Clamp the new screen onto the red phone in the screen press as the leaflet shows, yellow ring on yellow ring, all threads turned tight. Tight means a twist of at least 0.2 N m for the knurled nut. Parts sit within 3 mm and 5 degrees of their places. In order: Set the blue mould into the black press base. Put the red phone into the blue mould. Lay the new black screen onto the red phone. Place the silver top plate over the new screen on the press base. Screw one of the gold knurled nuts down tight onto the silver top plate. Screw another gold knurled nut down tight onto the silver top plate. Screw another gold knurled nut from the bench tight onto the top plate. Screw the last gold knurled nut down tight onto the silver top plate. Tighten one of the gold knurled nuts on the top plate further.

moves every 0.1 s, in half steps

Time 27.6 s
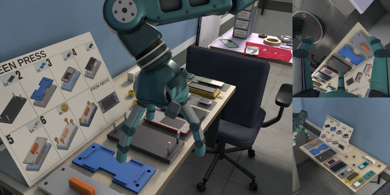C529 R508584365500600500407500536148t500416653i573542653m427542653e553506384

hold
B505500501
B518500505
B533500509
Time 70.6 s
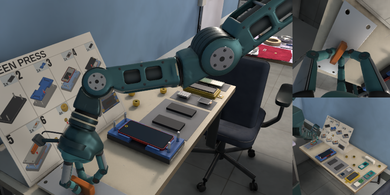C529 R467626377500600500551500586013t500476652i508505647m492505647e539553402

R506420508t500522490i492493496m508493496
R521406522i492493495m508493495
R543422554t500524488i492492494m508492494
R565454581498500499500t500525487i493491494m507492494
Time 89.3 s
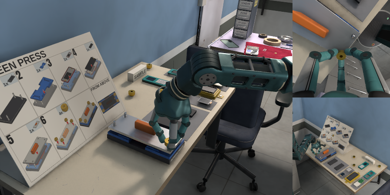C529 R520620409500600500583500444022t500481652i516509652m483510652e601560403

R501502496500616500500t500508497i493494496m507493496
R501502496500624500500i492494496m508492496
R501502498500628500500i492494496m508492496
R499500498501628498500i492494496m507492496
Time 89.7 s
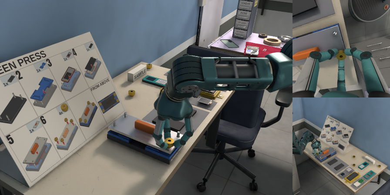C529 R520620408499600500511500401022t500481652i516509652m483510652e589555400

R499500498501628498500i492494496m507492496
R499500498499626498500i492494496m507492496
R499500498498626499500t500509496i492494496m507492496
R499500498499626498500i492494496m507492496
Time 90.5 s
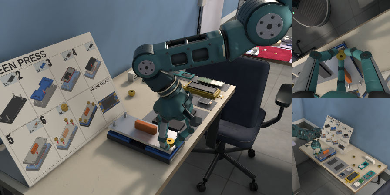C529 R520620408499600501401499510022t500481652i516509652m483510652e563536406

R500500500498626499500i492494496m507492496
R500500500498628499500i492494496m507492496
R499500502498628501500i492493496m507492496
R499500502498626501500t500508497i492493496m507491496
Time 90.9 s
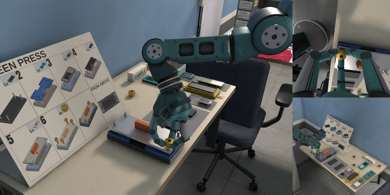C529 R520620408500600501446499584022t500482652i516509652m483510652e571543412

R502500501499626502500i492493496m507491496
R502500501499626502500i492493496m507491496
R502500501498628501500t500509496i492493496m507492496
R502500501498628501500t500508496i492493495m507492495
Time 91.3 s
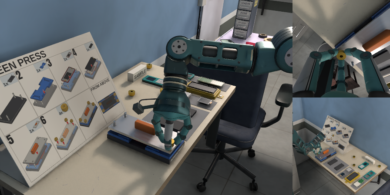C529 R519620408500600500532500595022t500482652i516509652m483510652e587554412

R502500501499626502500i492493496m507492496
R504500501499624502500i492493495m507492495
R504500499499618502500i492493496m507492496
R502500499499606502500i492493495m507492496
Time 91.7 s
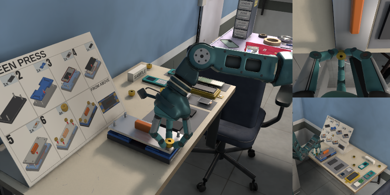C529 R520620408500600500592500539022t500481652i516509652m483510651e600559408

R501500498499572502500i492493495m506492496
R501498498501532502500i492493495m507492496
R502498499502508501500i492493496m507492496
Ri492493496m507492496
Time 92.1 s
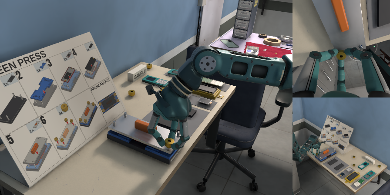C529 R520620408500600500599500517022t500481652i516509652m483510652e603560406

R501500498t500507497i493494497m506493497
R502500499500494500500t500503499i497497499m502497499
R502498499500486500500t500499500i500500499m499500500
R502500499500454500500t500499500i501500500
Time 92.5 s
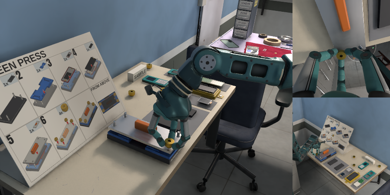C529 R520620408500600500597500524024t500480652i517510652m482510652e603560406

R502500499501418498500t500499500i501501500m498501500
R500500500500394500500t500498500i501501500m498501500
R499500502500382500500t500499499
R498500501500376500500
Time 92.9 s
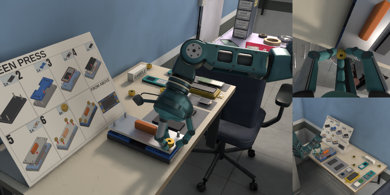C529 R520620408500600501554499584028t500478652i519511652m481511652e596558410

R496498501500374500500i500500499
R498498501498374499500
R498500499498374499500
R500500500500374500500t500499500i501501500
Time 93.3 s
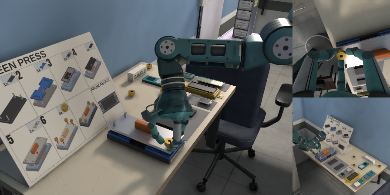C529 R520620408499600500468500595028t500478652i519511651m481511652e580549413

R500498500500374500500t500499501i501501501m499501501
R501498498501376498500t500499501
R499498498501376498500t500499501i501501501
R499500498500374500500
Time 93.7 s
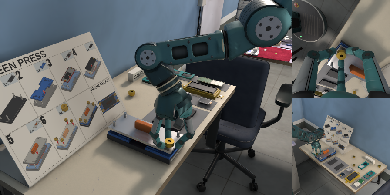C529 R520620408500600500406500535031t500476653i521512652m479512653e565538410

R501500498500374500500
R502500499502374501500
R502500499502374501500
R501500498502374501500
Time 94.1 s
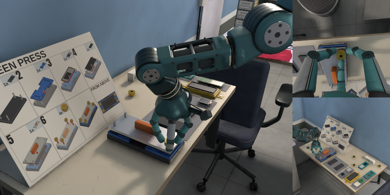C529 R520620408499600499409499458031t500476653i521512652m479512653e566539403

R501500498502374501500
R502500499502374499500
R502500501502374499500
R502500501500374500500
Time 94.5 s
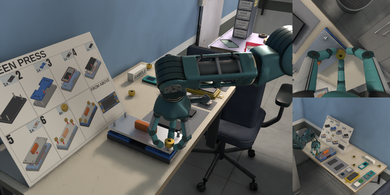C529 R519620408500600500487500401031t500476653i521512652m479512653e580550399

R502500501500374500500
R502500501500376500500
R502502501499374502500
R501502502499380502500
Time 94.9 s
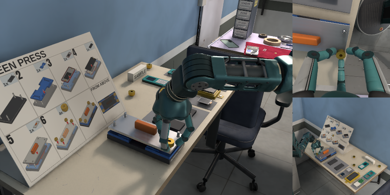C529 R520620408501600500569499428031t500476653i521512652m479512653e595558401

R501500502499386502500
R499498502501402502500
R499500502501440502500
hold
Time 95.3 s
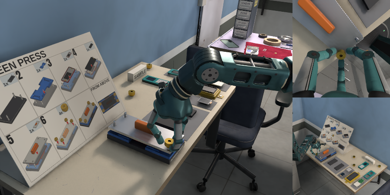C529 R520620408500600500597500476031t500476653i521512652m479512653e603560404

hold
R500500500
hold
Rt500504500i497498500m503498500
Rt500503499i497498499m503498499
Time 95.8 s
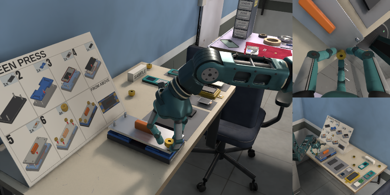C529 R520620408500600500597500476031t500476653i521512653m479512653e603560404

R500500500500504500500t500506498i493496497m508496497
R500500500500514500500t500501500i499500500m501500500
R501500498500530500500t500503499i497498499m504498499
R501500498498562499500t500506498i493496498m507496497
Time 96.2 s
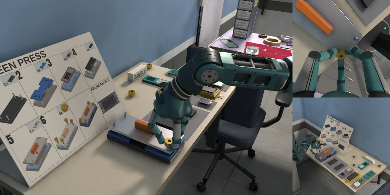C529 R520620408500600500594500466025t500479652i518510652m483510652e602560404

R502500501498590499500t500508497i491495496m509495496
R500500500501610498500t500507497i493496497m506496497
R500500500501620498500t500507497m507496497
R500500500500624500500t500508497i492495496m508495496
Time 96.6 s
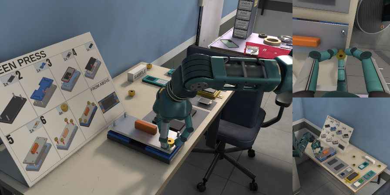C529 R520620408500600499547499412022t500480652i516510652m484509652e593557400

R500500500500626500500
R500500500501626498500
R500500500501626498500m509495496
R500500500501624498500i492495496
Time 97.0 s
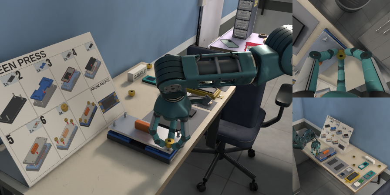C529 R520620408499600500461500408022t500480652i516509652m484509652e577548399

R500500500500624500500
R502498501498624499500
R502498501498624499500
R502500501498624499500
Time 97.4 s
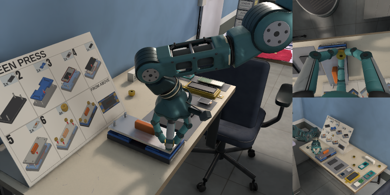C529 R520620408499600500404499471022t500480652i516509652m484509652e565538404

R501500498500624500500
R501498498500626500500
R500498500498626499500
R500500500498624499500
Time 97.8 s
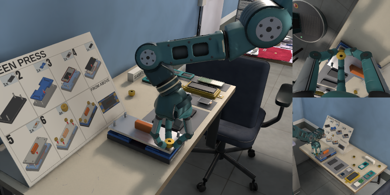C529 R520620408500600501417499556022t500480652i516510652m484509652e567540411

R500500500498624501500
R502500499499624502500
R502498499499626502500
R501500498498624499500
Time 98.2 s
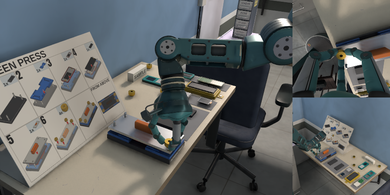C529 R520620408500600501491499600022t500480652i517510652m484509652e582551413

R501500498498624499500t500508496i491494495
R501498498500624500500
R501498498501624502500
R501498498499618502500
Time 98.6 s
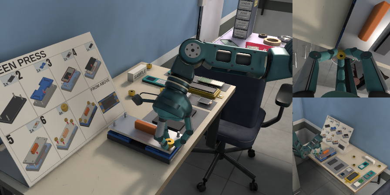C529 R520620408501600500572499570022t500481652i517510652m484509652e597558409

R501498498499610502500
R500498500499588502500
R500498500502546501500
R498498499502514501500i491493496m508495496
